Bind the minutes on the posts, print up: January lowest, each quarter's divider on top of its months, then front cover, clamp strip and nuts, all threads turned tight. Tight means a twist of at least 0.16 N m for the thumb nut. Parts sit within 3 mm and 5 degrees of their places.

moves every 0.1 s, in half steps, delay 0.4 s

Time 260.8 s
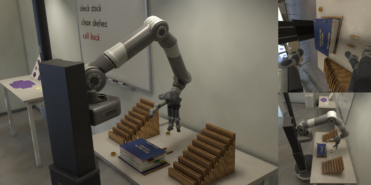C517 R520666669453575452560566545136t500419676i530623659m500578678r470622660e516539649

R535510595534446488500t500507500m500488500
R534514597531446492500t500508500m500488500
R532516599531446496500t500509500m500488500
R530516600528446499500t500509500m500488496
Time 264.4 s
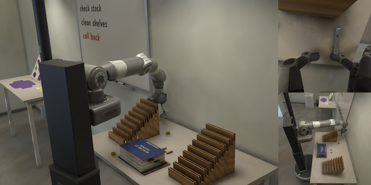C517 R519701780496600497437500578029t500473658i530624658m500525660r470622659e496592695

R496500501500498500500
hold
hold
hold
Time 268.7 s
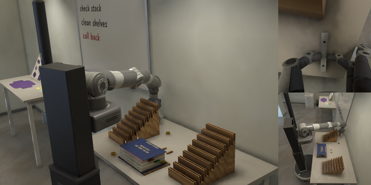C517 R510713787494600496435499576011t500480657i530608670m500514659r470612667e483612701

R500492500r500500499
R500480500t500503499m500495499
R502468500i500501499m500495498r500498501
R504458502t500504499i500499500m500494498r500497502
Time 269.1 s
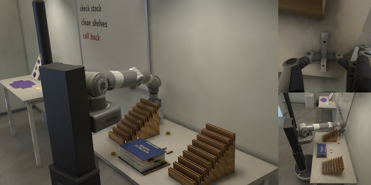C517 R510713787494600496435499576011t500480658i530613667m500514660r470608670e484612701

R504456502t500505498i500498501m500493497r500496503
R504466500t500506497i500499501m500492496r500495503
R502482500i500501500r500494504
R500496500500500502500i500501499r500493504
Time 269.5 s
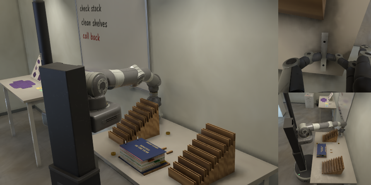C517 R510709787494600496435499576011t500480658i530614666m500514660r470607669e486607701

Rr500493504
Ri500497502
R500488500i500495503
R504470499
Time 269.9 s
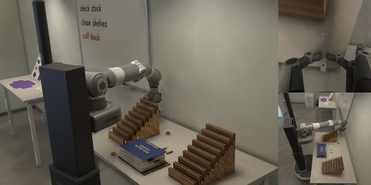C517 R511702787494600496435499576010t500480658i530609670m500514660r470602672e487602700

R513448494
R520428484500502500500
R525416473i500498501r500499500
R531410459498502500500
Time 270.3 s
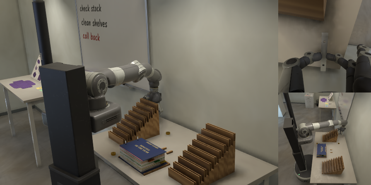C517 R511702787494600496435499576010t500480658i530606671m500514660r470596676e487602700

R537410448498504500500e544414451
R539412442i500498501
R538416436498504502500
R533422429498504502500
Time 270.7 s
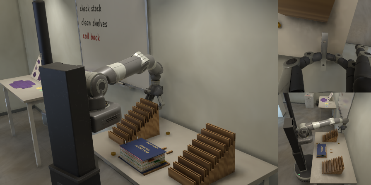C517 R514690785494600496435499576010t500480658i530603673m500514660r470596676e494587696

R528432421498504502500i500498501
R523440410498506502500
R514456401498506500500
R499474395498504500500e515432413
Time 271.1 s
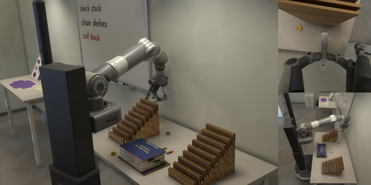C517 R524668772494600496438499578010t500480658i530601674m500514660r470595676e503567684

R485490393498504502500
R472502396498504502500
R460508398
R452510401
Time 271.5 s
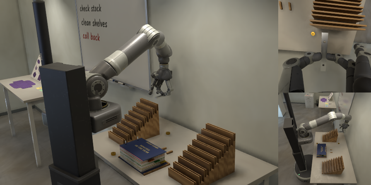C517 R528656755494600496440500580010t500480658i530600675m500514660r470595676e507549666

R447512403498502502500
R447514405e481460441
R445516407e479462445
R443516406e472462452
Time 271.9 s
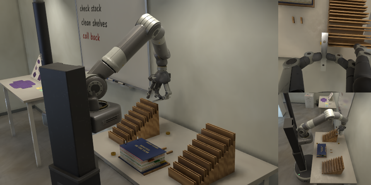C517 R522655729495600496442500582010t500480658i530599675m500514660r470595676e507535649

R442514412e469464458
R445514419e470468464
R454514432
R464510447
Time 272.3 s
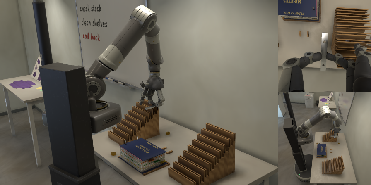C517 R510658707494600496443500582010t500480658i530599675m500514660r470595676e502525636

R474506463
R485504478
R493502491
hold
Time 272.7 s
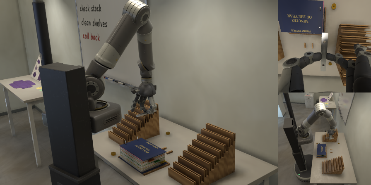C517 R498661689494600496443500582010t500480658i530599675m500514660r470595676e495518628

R498500500
hold
hold
B496500500
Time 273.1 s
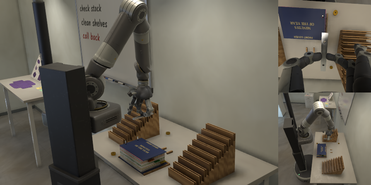C517 R495662684494600496443500582010t500480658i530599675m500514660r470595676e492516626

B484500500
B468500500
R497496494 B456500502
B451500503
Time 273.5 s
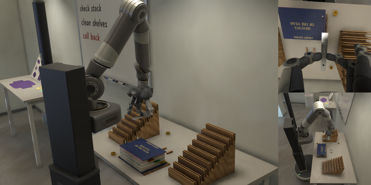C517 R494662684494600495443500582010t500480658i530599675m500514660r470595676e492516626

B454500502
B465500501
B481500501
hold
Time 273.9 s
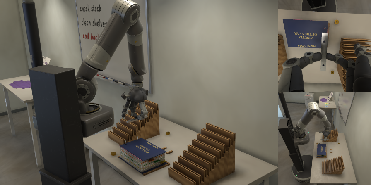C517 R487662674494600495444500583010t500480658i530599675m500514660r470595676e484516616

hold
hold
hold
hold
